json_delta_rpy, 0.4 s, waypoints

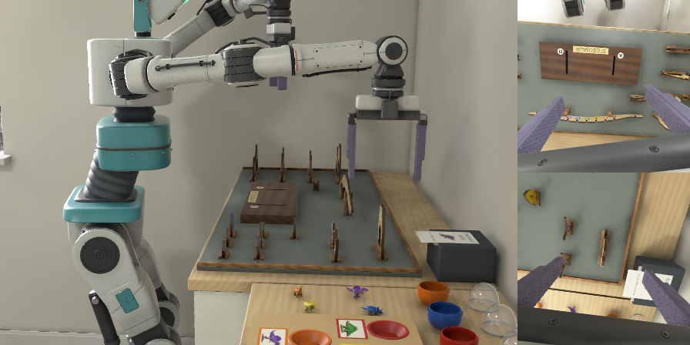R 588 -485 192, 0 0 -100, 98 -21 0, 128. L 440 11 350, 0 0 -100, 0 100 0, 128. Base. Camera 133 -1742 466, 14 97 -20, 99 -14 1

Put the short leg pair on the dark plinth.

{"right": {"position": {"x": 0.3, "y": 0.2, "z": -47.4}, "rotation": {"roll": 0.0, "pitch": 0.0, "yaw": -0.2}, "grip": 0.65}, "left": {"position": {"x": 0.1, "y": -0.2, "z": 0.0}}}
